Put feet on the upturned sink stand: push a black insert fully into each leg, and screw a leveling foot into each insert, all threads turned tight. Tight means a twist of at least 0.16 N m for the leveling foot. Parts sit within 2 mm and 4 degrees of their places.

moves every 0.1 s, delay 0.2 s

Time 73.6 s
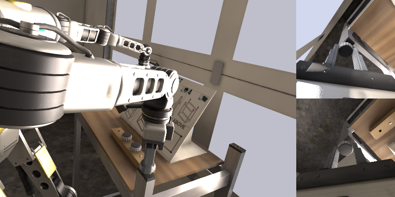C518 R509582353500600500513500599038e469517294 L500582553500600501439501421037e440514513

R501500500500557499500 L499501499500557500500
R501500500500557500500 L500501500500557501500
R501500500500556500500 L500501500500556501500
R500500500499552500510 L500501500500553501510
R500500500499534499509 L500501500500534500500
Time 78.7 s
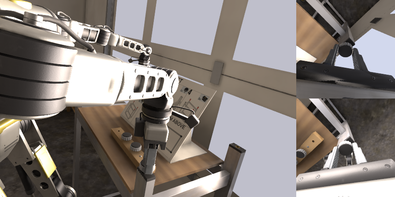C518 R509582353500600499496500400038e470515294 L499582553500600500552500585037e440514513

R500500500500557500500 L500501499500557500500
R500500501501557500500 L500501499499556501500
R500500501500556500500 L500501499499556501500
R500500501500556500500 L500501499499557500500
R500500501500557499500e500500500 L500501499499557500500
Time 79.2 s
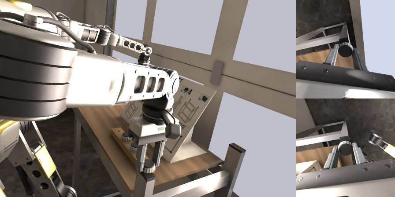C518 R509582353500600500411499454038e470516294 L499582553500600500600500497037e441514513

R500500501500557499500 L500501499499557500500
R500500501500556499500 L500501499499557500500
R501501500501556500500 L500501499499557500500
R501501500501557500500e500500500 L499501499499556500500
R501500500500557500500 L499501499499556500500
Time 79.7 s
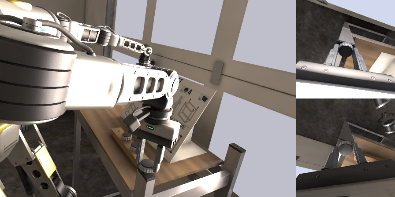C518 R509582353500600499415500553038e470516294 L500582553500600500547501412037e441514513

R501500501500557499500 L499501499499557500500
R501501500500557499500 L499501499500557501500
R501501500500556499500 L499501499500556501500
R501500500500556500500 L499501499499556501500
R501500500500557500500 L499501500499557501500
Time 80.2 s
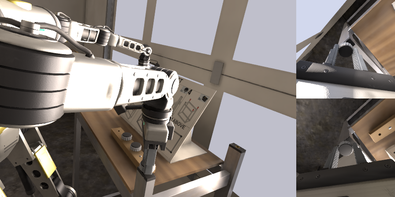C518 R509582353500600500504500600038e469517294 L500582553500600501447501415037e440514513

R501501500500557500500 L499501500500557501500
R501501500499556499500e500499500 L499501500500556501500e500497500
R501501500499556500500 L499501500500556501500
R501500500500553500510 L500501500500553501510
R500500500500534500500 L500501500500534501500
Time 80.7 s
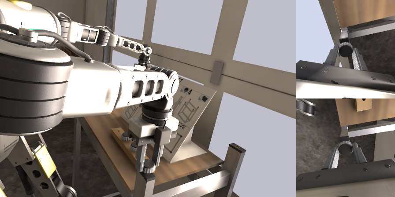C518 R509582353500600500588500547038e469518294 L499582553501600501400501502037e440514513

L500500500
R500500500500502500500
hold
hold
hold
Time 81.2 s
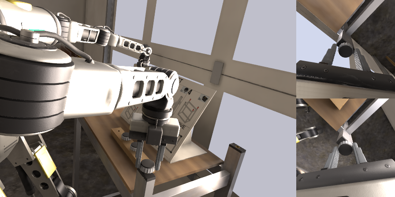C518 R509582353500600500600500498038e469519294 L499582553500600500414500551047e441514513

hold
R500501500500477500500 L500500500500477500500
R500501500500453500500 L500500500500454500500
R500500500500444500500 L500500500500444500500
R500499500500444500500 L500500500500444500500
R500500500500444500500 L500500500500444500500
